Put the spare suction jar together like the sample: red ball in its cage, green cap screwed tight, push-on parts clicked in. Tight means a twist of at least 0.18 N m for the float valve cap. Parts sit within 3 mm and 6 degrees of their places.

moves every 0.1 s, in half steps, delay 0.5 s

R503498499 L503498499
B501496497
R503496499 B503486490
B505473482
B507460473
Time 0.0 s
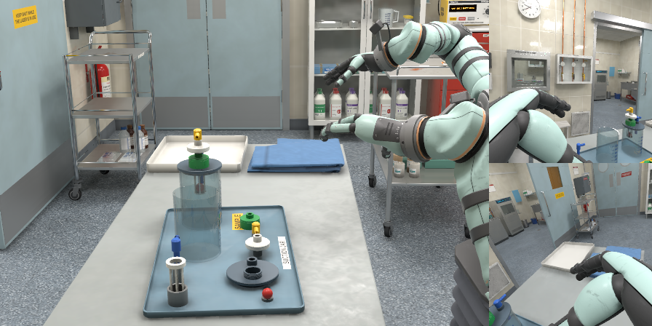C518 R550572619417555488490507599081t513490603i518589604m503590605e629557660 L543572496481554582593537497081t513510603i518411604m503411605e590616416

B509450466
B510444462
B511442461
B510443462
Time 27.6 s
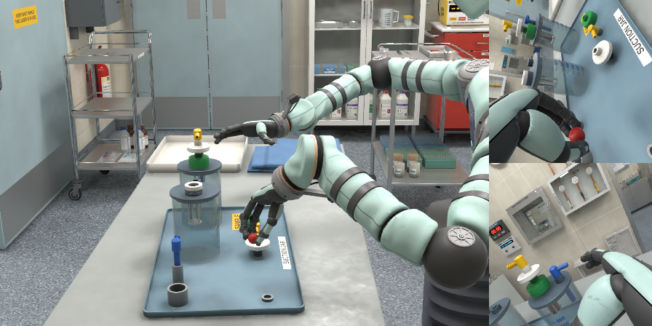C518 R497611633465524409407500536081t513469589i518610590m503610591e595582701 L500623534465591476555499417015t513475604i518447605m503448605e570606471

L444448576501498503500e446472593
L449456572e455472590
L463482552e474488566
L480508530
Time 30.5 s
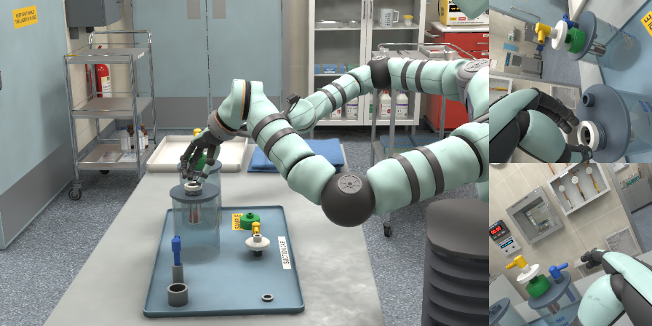C518 R498611633465524409407500536081t513469589i518610590m503610591e595582701 L474609567465591476557500418032t513484605i518438606m503439605e543599507

L563546555531498499500e536578514
L555546564520494493500e526566536
L544546572508492486500e507542555
L534544577497490477500e488518572
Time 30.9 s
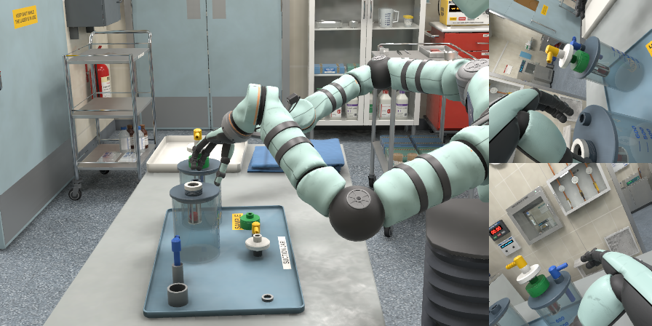C518 R498611633465524409407500536081t513469589i518610590m503610591e595582701 L482610572463593495555518418068t513501605i518421605m503421605e547606502

L524542583488488465500
L514540584482488459500
L505546575481490461500
L500550556483492469500
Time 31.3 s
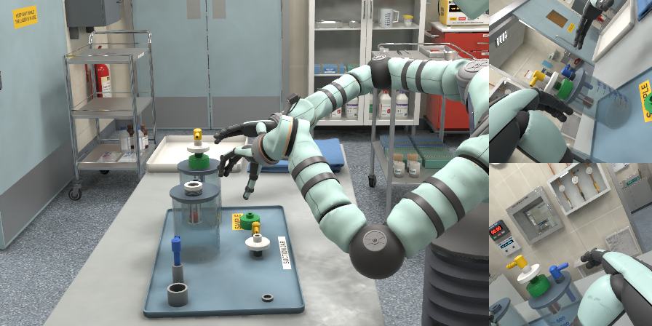C518 R498611633465524409407500536081t513469589i518610590m503610591e595582701 L496621587465592517557536426069t513502604i518420605m503420605e555624507

L500544528491496483500
L501536505
L502520497
L500504496
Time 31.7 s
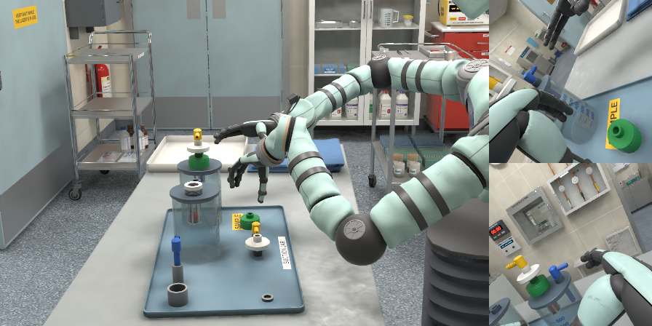C518 R498611633465524409407500536081t513469589i518610590m503610591e595582701 L501632605489599505570512430069t513502604i518420605m503420605e549621527

hold
hold
Rt500502502i500497502m500497502 L503514495t500497500i500502500m501503500
Rt500503502m500499501 L503528490t500491500i500508500m501509500
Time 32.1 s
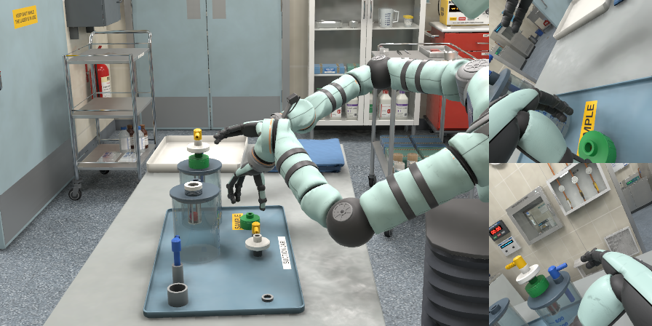C518 R498611633465524409407500536081t513469589i518610590m503610591e595582701 L501641610500600499573499431069t513502604i518420605m503420605e549621532

Rt500502502m500498502 L502530492t500488500i500511500m500512500
Rt500503502i500498501m500499500 L503524495t500488500i500511500m500512500
Rt500508505i500494503m500496501 L504512498t500489500i500511500m500512500
Rt501500500i500500501m500499500 L503502499t500501500i500501500m500499500
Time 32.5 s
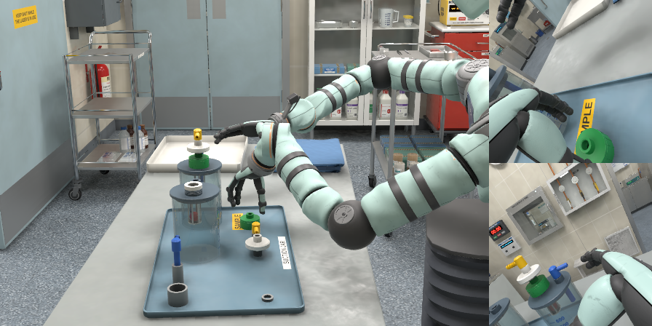C518 R498611633465524409407500536081t513469589i518610590m503610591e595582701 L501643610500600500573500431069t513501604i518420605m503420605e550622531

Rt500504503i500497502m500498502 Lt500495500i500503500m500501500
Rt500496498i500503499m500501501 L501498498t501486498i500507499m500503499
Rm500501500 Lt501478496i500513498m500508499
Lm500507498
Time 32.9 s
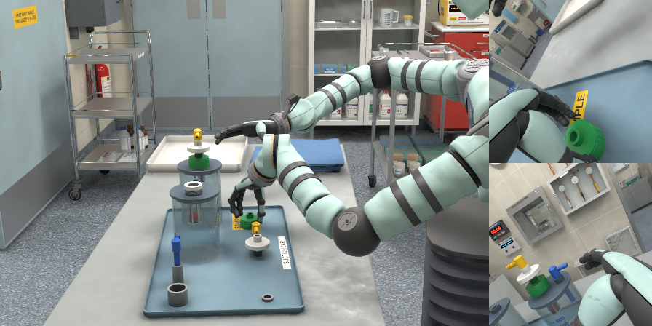C518 R498611633465524409407500536081t513472591i518607592m503608593e595582701 L501649609500600500573500431048t513491605i518430605m503431605e551625530

Lt501480496i499515497m500509498
L503494499t501486498i499511499m500507499
L504472498
L506446494
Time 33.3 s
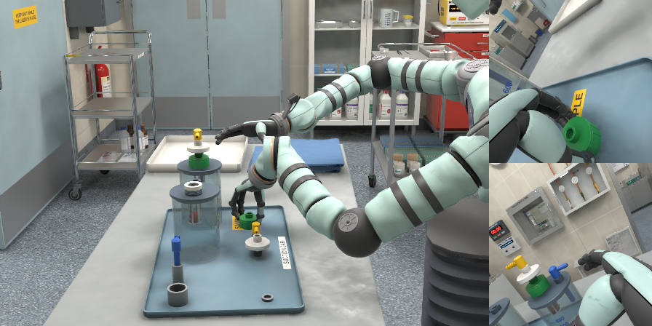C518 R498611633465524409407500536081t513475594i518605594m503606594e595582701 L501649609500600499573500431041t513487605i518434606m503434605e551625530

L511422488i499510498
R504498493 L514404483501498498500
R505502475500502500500 L505398471501488498500t501484497
R511508453500506500500 L494400459500474500500t501481496i500511498m501507498
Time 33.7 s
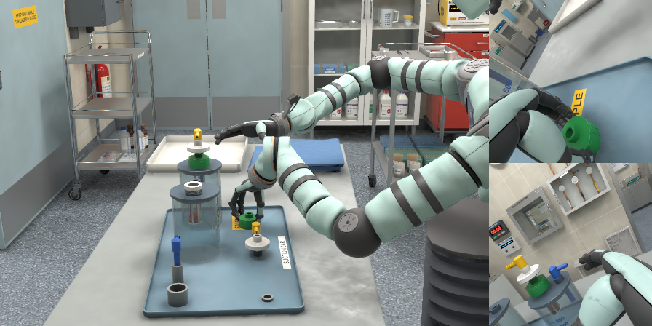C518 R498611633465524409407500536081t513472592i518607592m503608593e595582701 L501649609500600499573500431039t513487605i518435606m503435605e551624530

R533512431499512502500e474480478 L473418447500456500500t501479495i500513497
R553514417499518502500e473486475 L455438437500442500500m501508498
R557518410499524502500 L449450436500434500500t501479495
R545522406499526502500 L448454435500434500500
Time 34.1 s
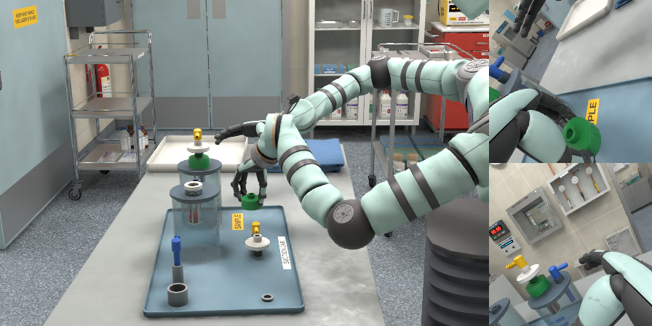C518 R498611632465524409407500536081t513472592i518607592m503608593e594581701 L503631606500600500574500433039t513487605i517435605m503435605e546617528

R518526402500528500500 L447458437498434499500
R487526402497532501500 L445458436497432501500
R456524412497530501500 L445458436499432502500
R435520425499528502500 L447460437499434502500
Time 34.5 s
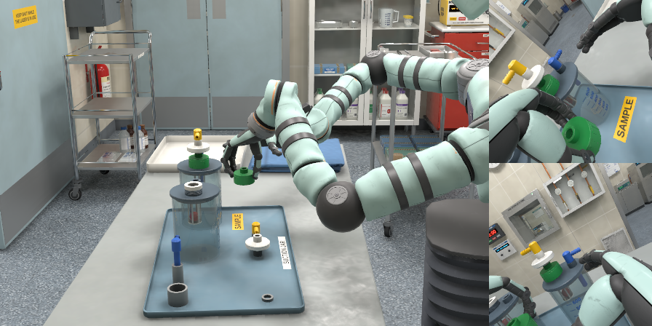C518 R505614617455523414411500546081t513472592i518607592m503608593e587578695 L496615594500600500593500463039t513487604i518435605m503435605e542607526

R423518437499526502500 L450468439497436501500
R420516447499520502500 L458482445497442501500
R429512454499514502500 L475508467499464502500
R444508461 L494530487499486502500
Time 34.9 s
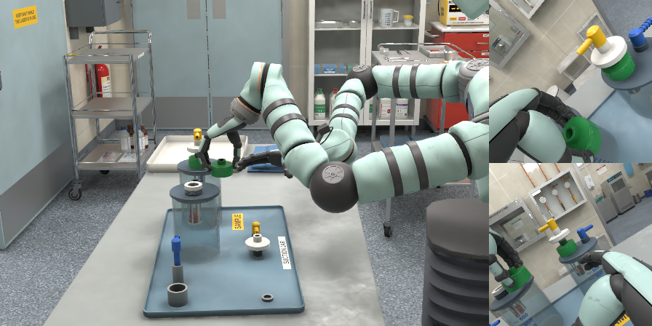C518 R508620599439522424422500562081t513472592i518607592m503608593e577587681 L485607582501600500600499507039t513487604i518435605m503435605e540600526

R451506465 L504524498t502482496i499511498m500507498
R454506468 Lt501485498i499509499m500506499
R458506473 L505498503500500500500
R466504478
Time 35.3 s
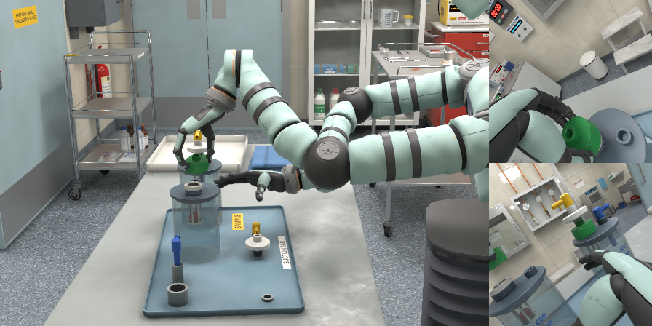C518 R491625584427521435434500575081t513472592i518607592m503608593e570595656 L473601569501600500585500552039t513487604i518435605m503435605e538590530

R481498489
hold
hold
hold
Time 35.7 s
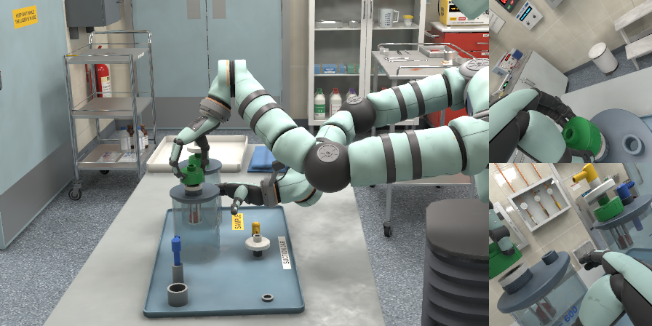C518 R478629573425521437436501577081t513472592i518607592m503608593e569597635 L472606567500600500582500557039t513487604i518435605m503435605e538592530

L504496500
R502496504
R504496505
R503496506
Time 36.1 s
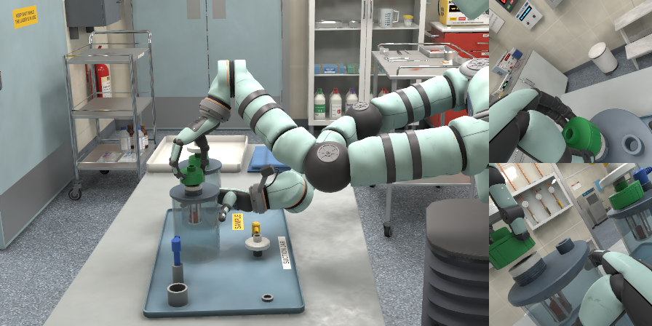C518 R474629570425521437436500577081t513472592i518607592m503608593e570598630 L472606567500600500582500557039t513487605i518435605m503435606e538592530

hold
hold
hold
Rt500503502i500496503m500498502
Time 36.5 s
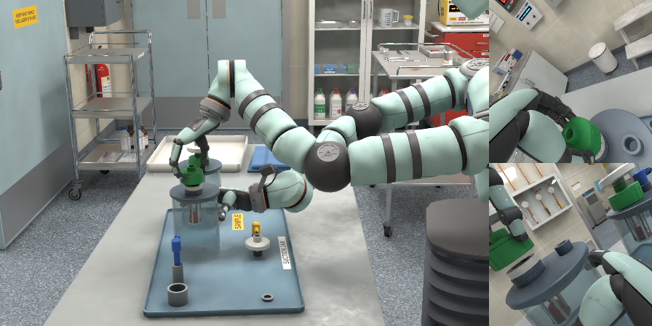C518 R474629571425521437436500577081t513472592i518607592m503608593e570598630 L472606567500600500582500557039t513487605i518435605m503435606e538592530

Rt500505504i500494505m500495504
hold
Ri500493504m500495503
Ri500492505m500495504
Rt500501501i500493504
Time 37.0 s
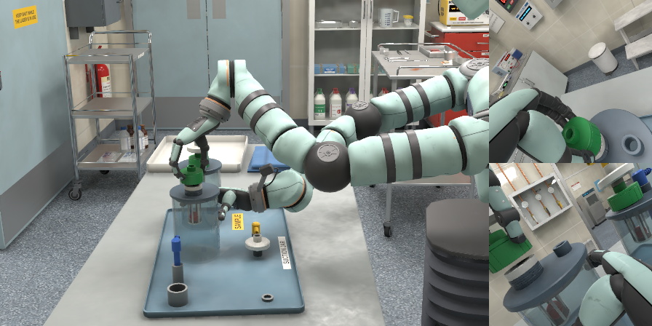C518 R474629572425521438436500577081t513472592i518607592m503608593e570598630 L472606567500600500582500557039t513487605i518435605m503435606e538592530

Rt500502501i500500499m500496503
Rt500503502i500501499m500495503
Rt500504502m500495503
Rt500504503i500501500m500495503
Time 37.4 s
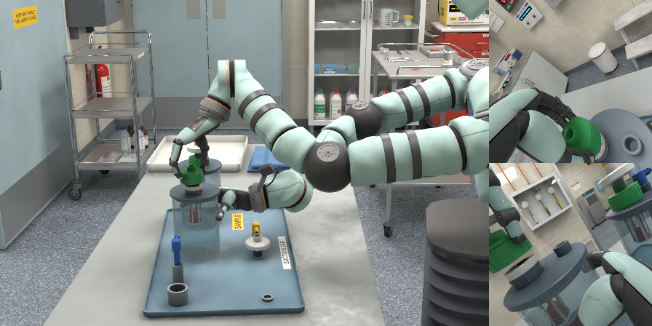C518 R474629572425521437436500577081t513476595i518601597m503603597e570598630 L472606567500600500582500557039t513487605i518435605m503435606e538592530

Rt500504502m500500499
Rt500503502m500500499
Rt500503501
Rt500502501
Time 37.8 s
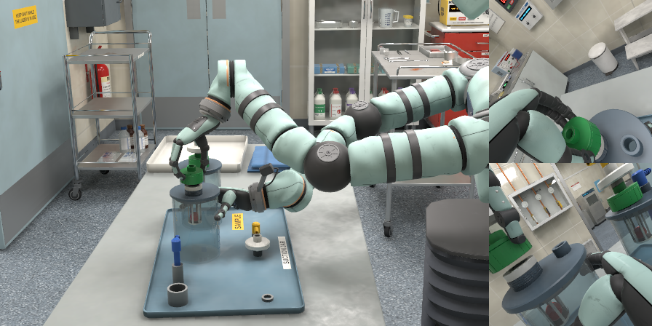C518 R474629572425521438436500577081t513479598i518599598m503597601e570598630 L472606567500600500582500557039t513487605i518435605m503435606e538592530

Rt500503501
Rt500502501
Rt500502501
hold
Rt500501501
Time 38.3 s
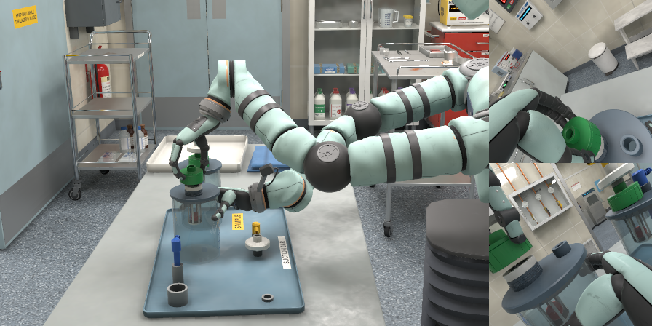C518 R474629572425521437436500577081t513486601i518599598m503597601e570598630 L472606567500600500582500557039t513487605i518435605m503435606e538592530

Rt500503502
Rt500504502
Rt500506502
Rt501507502i500494503m500497501
Rt501515503i500489504m500494501
Rt501520503i499485505m500491502
Rt500519503
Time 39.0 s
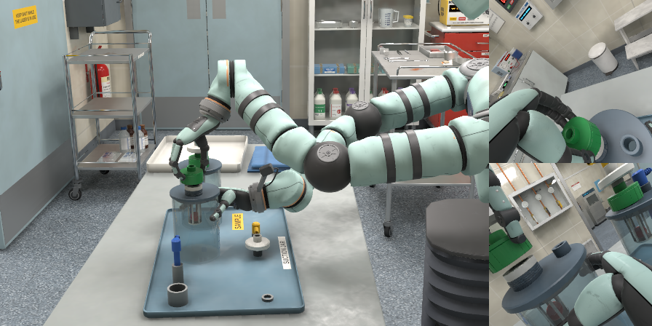C518 R474629572425521437436500577081t512487602i518599598m503597601e570598630 L472606567500600500582500557039t513487605i518435605m503435606e538592530

Rm500492502
Ri500489504
hold
hold
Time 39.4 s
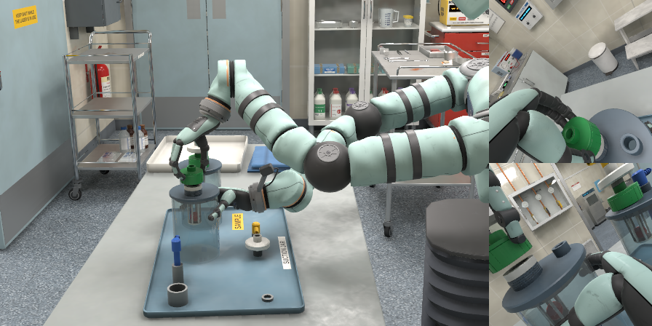C518 R474629572425521438436500577081t513491603i518596600m503596601e570598630 L472606567500600500582500557039t513487605i518435605m503435606e538592530

hold
hold
R506496501
hold
